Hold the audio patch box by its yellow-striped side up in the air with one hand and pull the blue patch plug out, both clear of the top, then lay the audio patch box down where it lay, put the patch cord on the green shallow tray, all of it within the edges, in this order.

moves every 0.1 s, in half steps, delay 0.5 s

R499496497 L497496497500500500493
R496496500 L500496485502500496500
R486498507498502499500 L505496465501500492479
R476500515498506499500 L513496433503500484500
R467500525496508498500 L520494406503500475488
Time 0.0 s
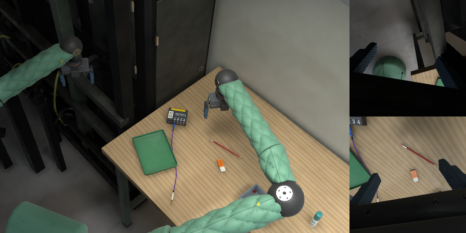C553 R563870531500600500599500515110e600820409 L412871573500600500599500515110e321834485

R457502533496508500500 L540494391504500462500
R449504540496510500500 L564494393506500452490
R443512549494512499500 L585494394508500444500e445572491
R439516552494514499500 L596492399507500440491e459580494
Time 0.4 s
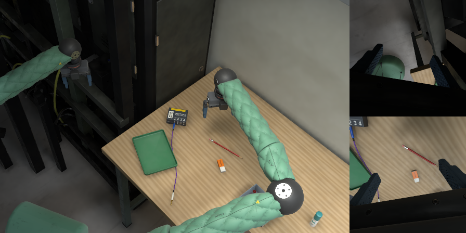C553 R561870533500600499599500514110e599818411 L412871569503600501599497515089e318834484

R439522552494512499500 L602492406507500440500e472588498
R444530547493512501500 L608494411507500440493e489594504
R446540546495512502500 L615496420507500442500e510596511
R448546542496512500500e465502554 L621498432506500443496e528598517
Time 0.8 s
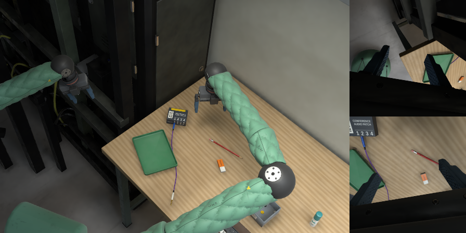C553 R552872540500600495600500507110e592809420 L423870548530595506594469514067e302842480

R451550539496510500500e449504580 L625502447506500448500e547596523
R454552539496510500500 L627504457507500450496e559592525
R455552537496510500500 L627508463506500452500e576596526
R457550533496508500500 L628508465508500453497e586604523
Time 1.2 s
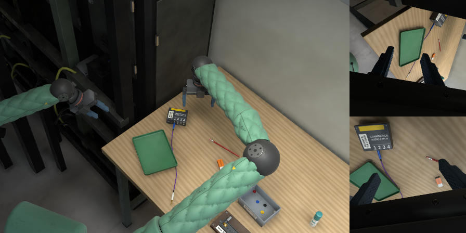C553 R540878551500599490600500498110e581801435 L444869530566575511574433511051e294856479

R463544529497508501500 L627506467507500455500e595612519
R470536524497506501500 L617508469506500457500
R475526517499506502500 L598504472506500463500
R482518511 L568504480505498474500
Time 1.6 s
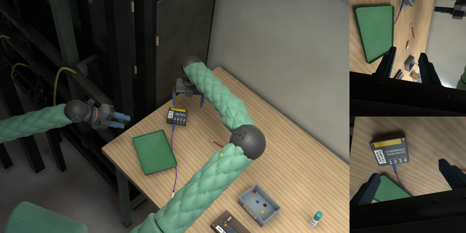C553 R530889560499599486600500490110e571801449 L470871520587547514546412507043e302873483

R487506505500502500500 L542500486503498484500
R494500499 L518498490
hold
hold
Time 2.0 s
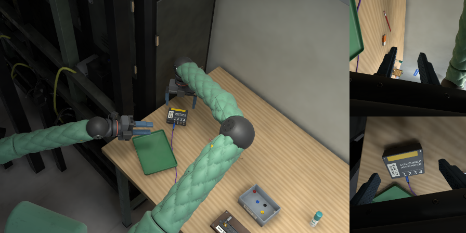C553 R524898566498599483599500485110e564803459 L492872515596521516521402503040e320893487

hold
hold
R499494497
R499492497 L498496495
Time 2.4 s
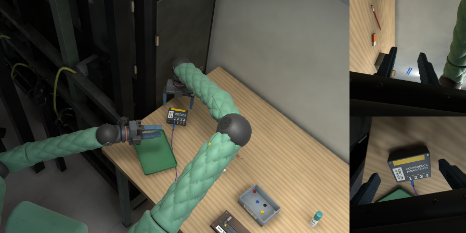C553 R521901567497598483599500484110e562804462 L502873513598509517509400501040e330907486

R497492497 L498494495
hold
hold
hold
R502514495
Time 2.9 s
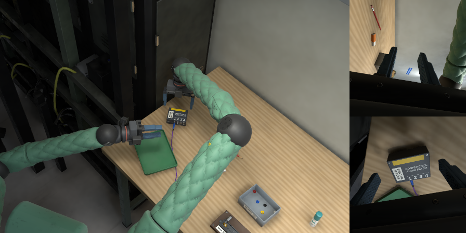C553 R521901567497598483599500484110e562804462 L502873513598509517509400501040e330907486

R505532494500502500500
R504546495
R501548498
R499546497
R497536497
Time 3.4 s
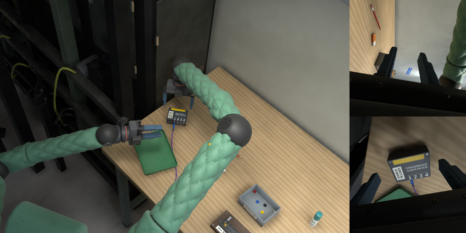C553 R521901567497598483599500484110e562803462 L502873513598509517509400501040e330907486

R497518497
hold
R499496497
R499496497500500500460
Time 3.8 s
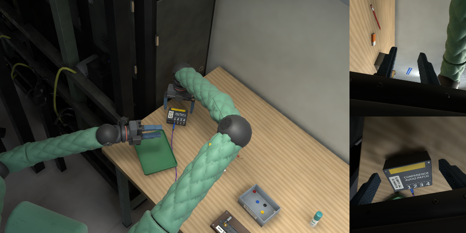C553 R522910567497598483599500483110e562807464 L502873513598509517509400501040e330907486

R499496497500500500460
R499496497501500498460
R499496497501500498460
R497496497500500500460
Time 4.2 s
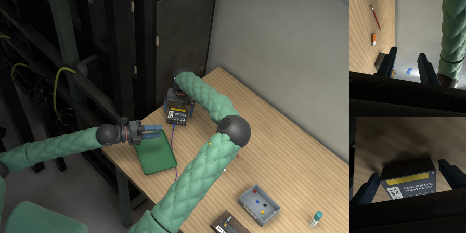C553 R522915567497598483599500483110e563809465 L502873513598509517509400501040e330907486

R497496497500500500490
R499496497500500500490
R499496497500500500490
hold
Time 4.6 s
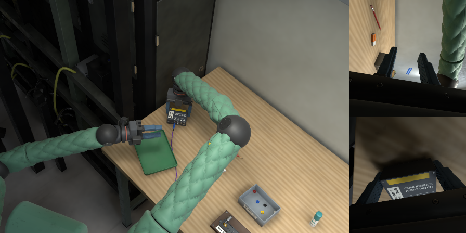C553 R522915567497598483599500483089e562809465 L502873513598509517509400501040e330907486

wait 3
R498476490
R498454479501498498500
R500434467501494498500
R501426454500490500500 L501496494
R502426442500482500500 L517500492
R504430434498474499500 L535504490500502500500
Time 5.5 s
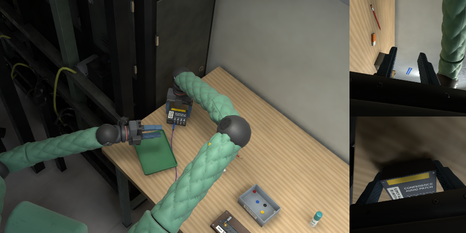C553 R522915567497598483599500483090e563809465 L502873513598509517509400501040e330907486

R503432431498468499500 L557512491
R504436434497468501500e523488460 L564520498
R501444444497474501500 L556534517
R502458457498482499500 L532538536
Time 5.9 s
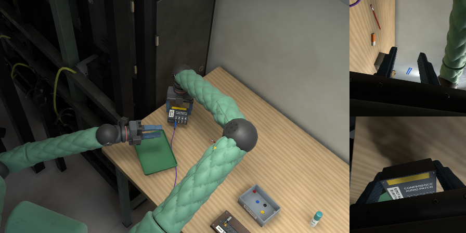C553 R522905561498599483599500487090e566804458 L502873512598509517509400501040e331908486

R497476477498490499500 L514534542
L508526532
L504512515
hold
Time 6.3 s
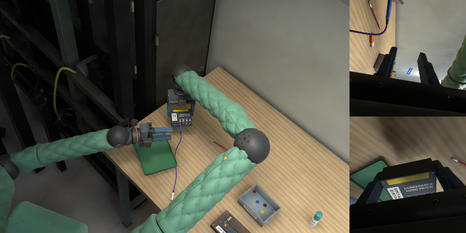C553 R524890546502599483600500510090e574800445 L515877512598509516509400501040e341910487

R500494496
hold
L499496497
hold
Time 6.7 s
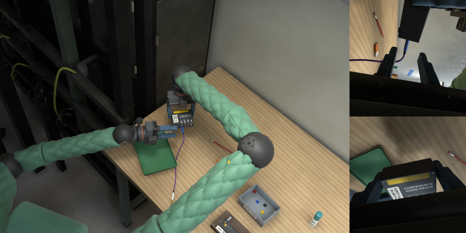C553 R524887542503598483599500516090e576799441 L518884520598509516509400502040e344908488

hold
R496494498
hold
hold
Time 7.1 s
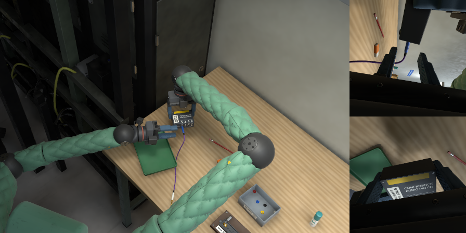C553 R524887542503598483599500516090e577799440 L518884520598509516509400501040e344908488

hold
L509498500500500500496
L521500503500502500492
L531500505e526470512
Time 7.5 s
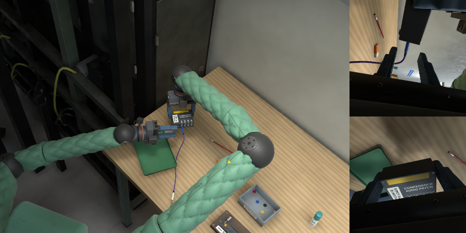C553 R524887542503598483599500516090e576799441 L518884520598509516509400501040e344908488

L530498507e533474510
L528500506e532478508
L524498504e530478507
L513498501
L504496495500500500497
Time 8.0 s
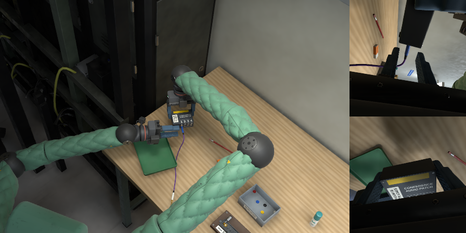C553 R524887542503598483599500516090e576799441 L521884521598509515509400501032e346907488

hold
R497494497
L498498495500500500470
hold
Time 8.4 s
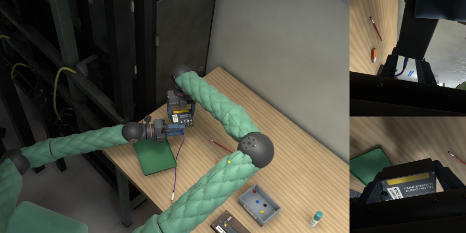C553 R523886542503598483599500516090e576799441 L527885523598509515509400502032e351903490

hold
hold
hold
hold
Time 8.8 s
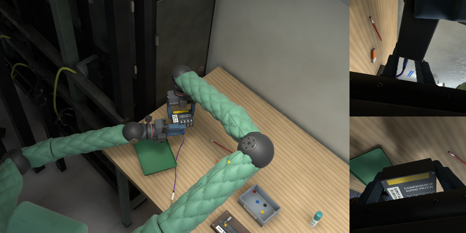C553 R523886542503598483599500516090e576799441 L527885523598509515509400502018e352903490

hold
L498494495
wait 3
L499496487
L502496477501500498500
L503496469
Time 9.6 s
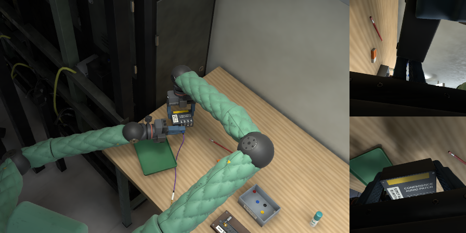C553 R523886542503598482599500516090e576799441 L527885523598509515509400502006e352903490

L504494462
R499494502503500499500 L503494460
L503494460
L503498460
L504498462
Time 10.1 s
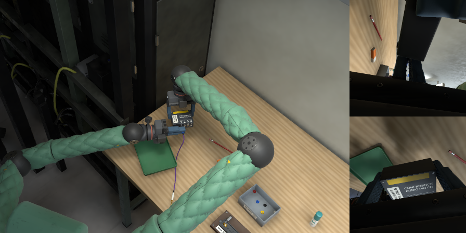C553 R523887542503598482599500516090e576799441 L527885522598509516509400502006e352905489

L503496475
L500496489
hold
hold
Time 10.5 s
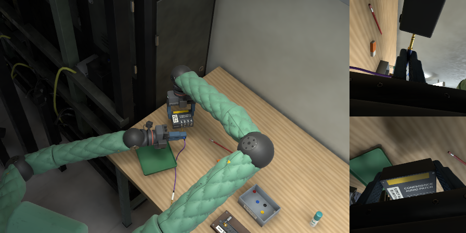C553 R523886542503598483599500516090e576799441 L528884515598509515508400502006e354911487

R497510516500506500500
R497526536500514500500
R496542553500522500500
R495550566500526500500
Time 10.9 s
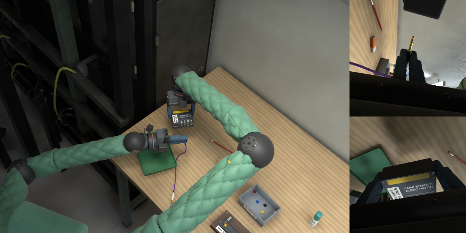C553 R523886542503598483599500516090e576799441 L529885511598509515508400502006e356916485

R495556570500528500500
R495554570503528499500
R497554560503524499500 L498494495
R497552545502518501500
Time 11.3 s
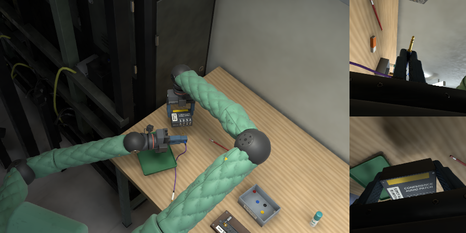C553 R523890547502598483600500509090e574799444 L529885511598509515508400502006e356916485

R498548523500512500500
R499538506
R498526499
R497516497502500501520
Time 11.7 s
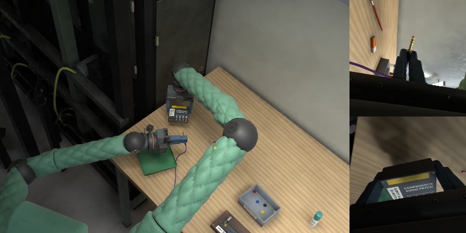C553 R522903562499598483599500489090e566803457 L529885511598509515508400502006e356916485

R497508497
hold
R499496497
hold
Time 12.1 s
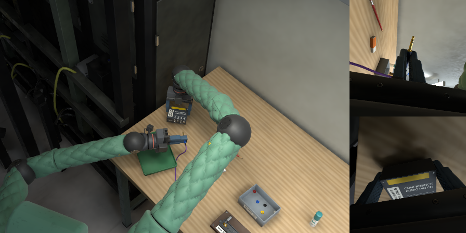C553 R522912567497598482598499483090e562808465 L529885511598508515508400502006e356916485

hold
hold
hold
R502494496
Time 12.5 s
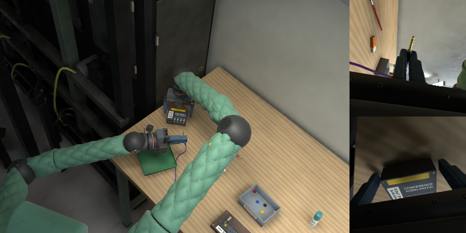C553 R522915567497599483598500483110e562809465 L529884511598508515508400502006e356916485

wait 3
R499478497 L511498490500500504500
R499454497 L523498484500500511500
R499426497 L531496479498500514500
R503412493 L531494479497500516500
R517408486 L531496479497500516500
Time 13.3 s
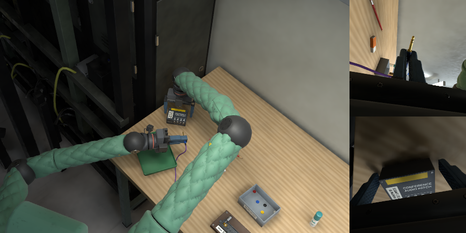C553 R522915567497599483598500483110e563809465 L529884511598508515508400502006e356916485

R539414476e512482474 L531496479499500517500
R562432464e525492463 L531496479500500515500
R580444455 L534496478498500514500
R588456452 L533498480497500516500
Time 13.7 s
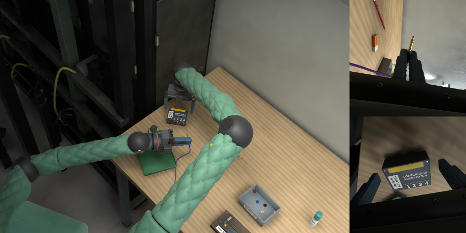C553 R523905567497599483598500483110e563806463 L534885509598516515516401503006e360913487

R588456452 L531496479497500516500
R588456452 L531494481499500517500
R587456449 L531496479498500514500
R583458452 L529494480498500514500
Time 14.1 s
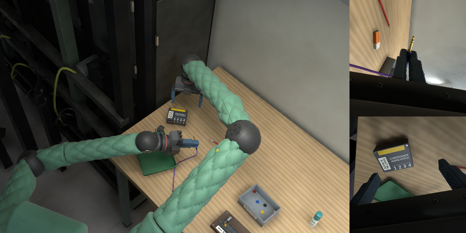C553 R532890561497599484598500483110e568801454 L541884505595527515527404504006e367905489

R580460455 L529496480497500516500
R564468465 L528494482500500515500
R542478475 L525496483499500513500
R519486487 L513498491
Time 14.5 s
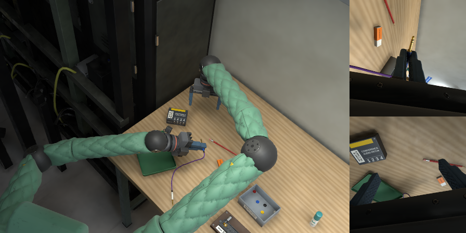C553 R551882552497599484598501483110e579803440 L548885501591538514538408505006e375896490

hold
L496496498
hold
hold
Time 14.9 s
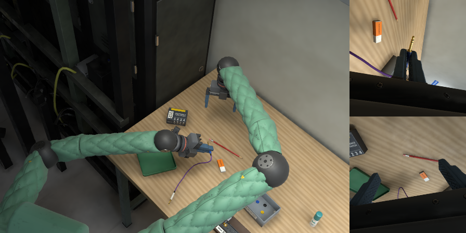C553 R566875544496599484598501483110e587806429 L555884498587548513547412507006e383888491

R500496496 L487484490501500507500
L471470481500500515500
L449448468497500527500
L430432455494500537500
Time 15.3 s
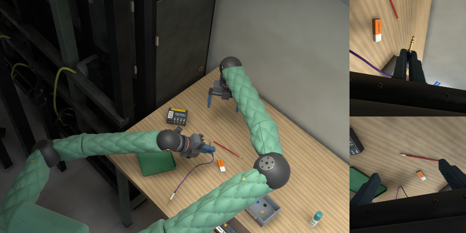C553 R568874544497599483598500483110e588807427 L556884497586549513549413507006e386886490

L417418450493498545500
L411414444491494549500
L406410442490488551500
L403412443491480549500
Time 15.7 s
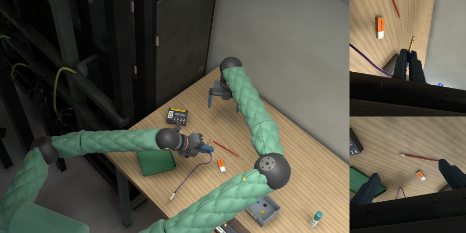C553 R568874543497599483598500483110e588807427 L553881495582555513555417508006e385881491

L400412444488474547500
L399412441486468546500
L405410444483462543500
L418414452484460535500
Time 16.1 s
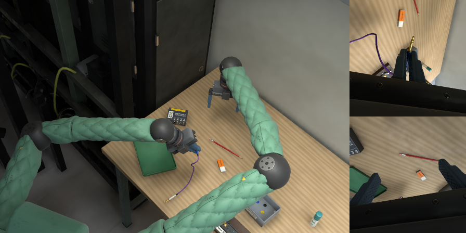C553 R568874543497599483598500483110e588807427 L536865485561578511577438514007e381857492

L439418466489460524500e493396462
L458422481494462513500e481374450
R497496497 L471422496496460505500e479380444
L475422506497460503500e488418457
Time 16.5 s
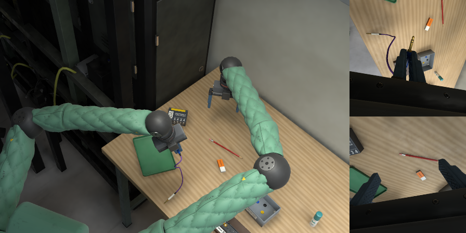C553 R568874543497599483598500483110e588807427 L516848473531594512588467535007e379831488

L474424519497460503500e496448470
L472430529497462503500
L468442541494462504500e495464476
L465452548494460504500e491452467
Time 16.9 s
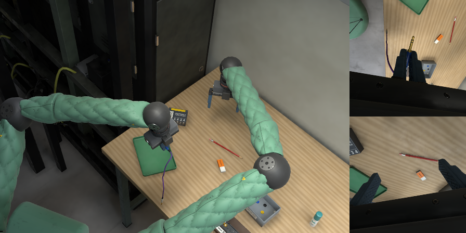C553 R568874543497599483598500483110e588807427 L505832467513598511578482560007e376808480

L464468552494460504500e490462474
L464482552494460504500e494484489
L465496554492460503500e498504504
L467504553492462503500e499510508
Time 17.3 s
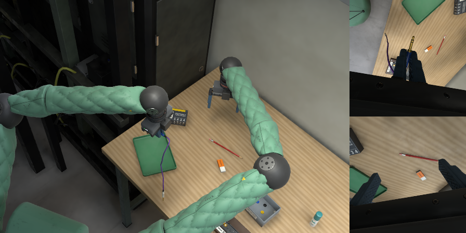C553 R568874543497599483598500483110e588807427 L500817472508599512558486580007e372793472

L471514549493464501500
L476524539493466501500
L481534529496472500500
L484538521497478501500
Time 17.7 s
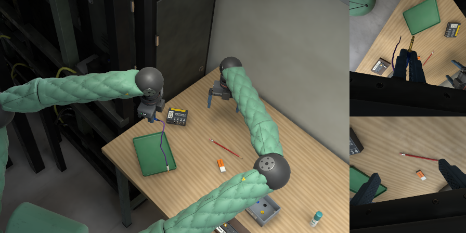C553 R568874543497599483598500483110e588807427 L492812483502600508533492594007e368784466

L489534515497486501500
L494524508498492499500
L497512503
hold
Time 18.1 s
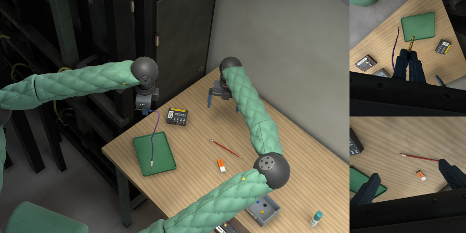C553 R568874543497599483598500483110e588807427 L487816493500600502508498600007e365786468

hold
hold
hold
hold
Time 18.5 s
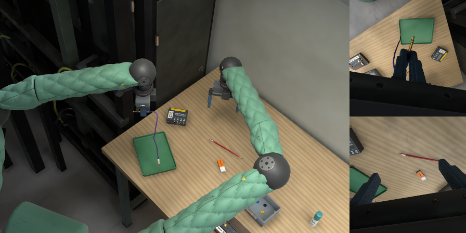C553 R568874543497599483598500483110e588807427 L485823497500600500498500600007e363789470

hold
hold
hold
hold
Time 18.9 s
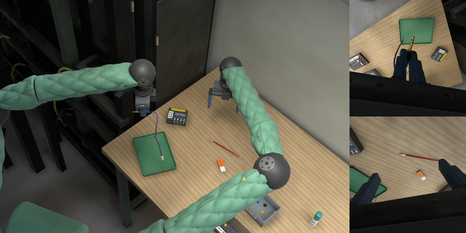C553 R568874543497599483598500483110e588807427 L485823497500600501498499600007e363789470

hold
hold
hold
hold
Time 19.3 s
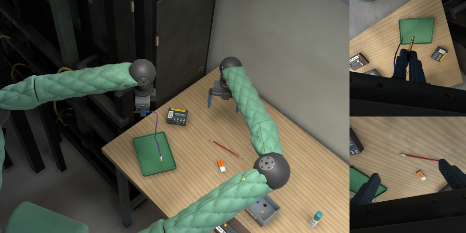C553 R568874543497599483598500483110e588807427 L485823497500600501499499600007e363789470

hold
hold
hold
hold
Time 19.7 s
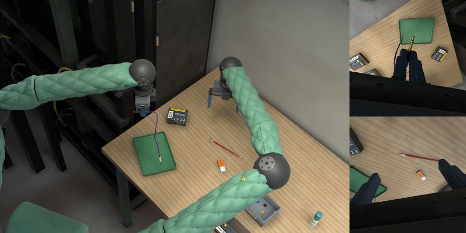C553 R568874543497599483598500483110e588807427 L485823497500600501499499600007e363789470

hold
hold
hold
hold
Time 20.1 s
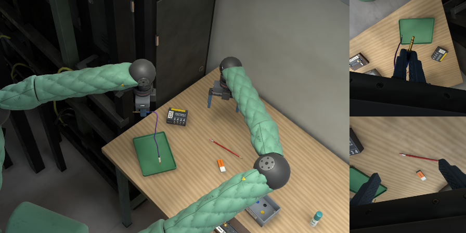C553 R568874543497599483598500483110e588807427 L485823497500600501499499600007e363789470

hold
hold
hold
hold
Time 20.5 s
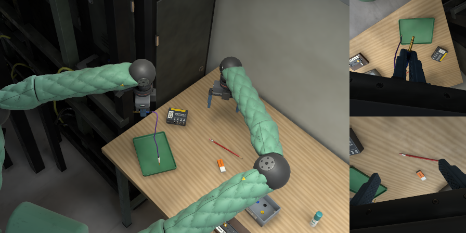C553 R568874543497599483598500483110e588807427 L485823497500600501499499600007e363789470

L496508518500526500500
L496520538500554500500
L498528548498566499500
L503526547500566500500
